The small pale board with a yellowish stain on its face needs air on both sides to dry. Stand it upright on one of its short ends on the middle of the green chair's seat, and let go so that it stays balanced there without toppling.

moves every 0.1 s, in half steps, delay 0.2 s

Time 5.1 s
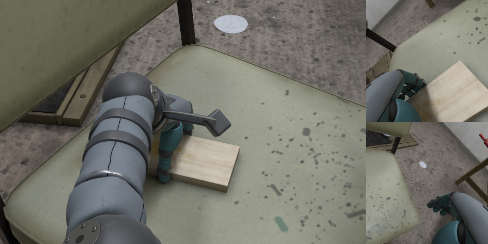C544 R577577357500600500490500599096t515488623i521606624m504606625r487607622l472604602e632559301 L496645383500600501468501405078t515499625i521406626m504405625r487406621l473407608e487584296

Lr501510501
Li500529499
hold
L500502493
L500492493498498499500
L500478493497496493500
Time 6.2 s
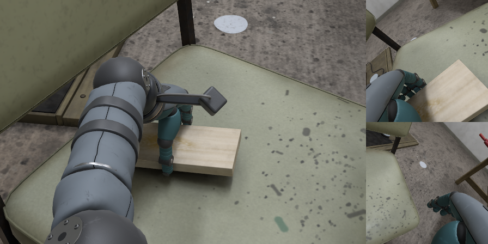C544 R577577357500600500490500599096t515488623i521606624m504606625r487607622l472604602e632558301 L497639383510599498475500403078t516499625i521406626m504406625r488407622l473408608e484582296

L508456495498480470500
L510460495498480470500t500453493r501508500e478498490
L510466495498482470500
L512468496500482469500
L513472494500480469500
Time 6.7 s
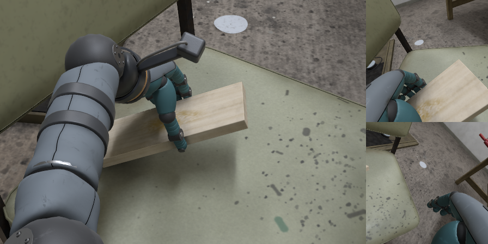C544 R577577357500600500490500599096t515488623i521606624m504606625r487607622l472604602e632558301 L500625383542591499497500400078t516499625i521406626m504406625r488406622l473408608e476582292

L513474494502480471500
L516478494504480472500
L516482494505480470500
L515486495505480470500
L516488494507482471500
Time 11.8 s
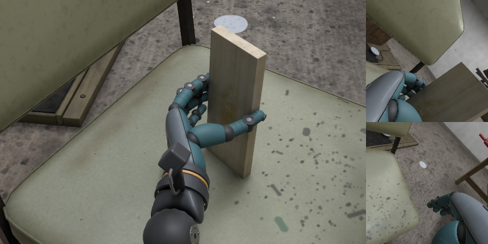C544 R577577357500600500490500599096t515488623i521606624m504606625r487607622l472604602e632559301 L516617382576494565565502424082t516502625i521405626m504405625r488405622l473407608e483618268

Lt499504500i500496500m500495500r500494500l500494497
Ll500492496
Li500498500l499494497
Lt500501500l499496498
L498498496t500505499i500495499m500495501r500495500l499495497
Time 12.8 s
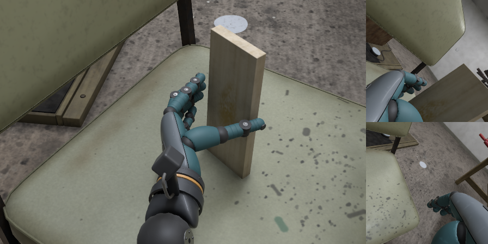C544 R577577357500600500490500599096t515488623i521606624m504606625r487607622l472604602e632558301 L514617380576495565565502424096t515511623i521395624m504394626r487394622l473399604e481618265

L449472453
L453462458
L467462467
L481472478
L489484488
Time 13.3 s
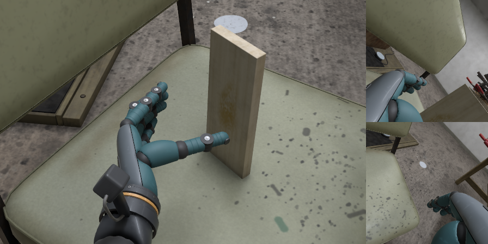C544 R577577357500600500490500599096t515488623i521606624m504606625r487607622l472604602e632559301 L500611368575495565566502424096t515512623i521394624m504393625r487393622l472396602e471618253

L496492495
hold
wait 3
L500500500
hold
hold
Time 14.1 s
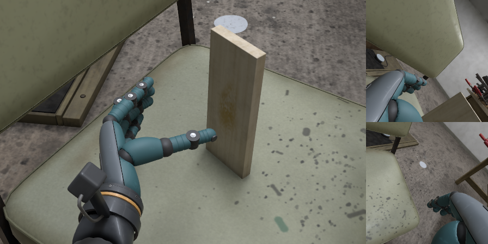C544 R577577357500600500490500599096t515488623i521606624m504606625r487607622l472604602e632559301 L497607365576495565565502424096t515512623i521394624m504393625r487393622l472396602e468618250

hold
hold
hold
hold
hold
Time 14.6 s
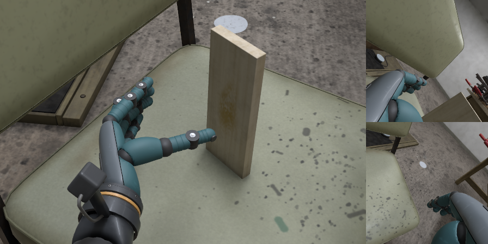C544 R577577357500600500490500599096t515488623i521606624m504606625r487607622l472604602e632559301 L497607366576495565565502424096t515512623i521394624m504393625r487393622l472396602e468618251

hold
hold
hold
hold
hold
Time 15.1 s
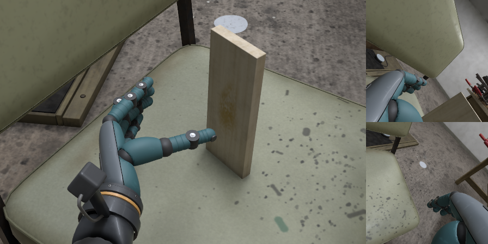C544 R577577357500600500490500599096t515488623i521606624m504606625r487607622l472604602e632559301 L497607366576495565565502424096t515512623i521394624m504393625r487393622l472396602e468618251

done
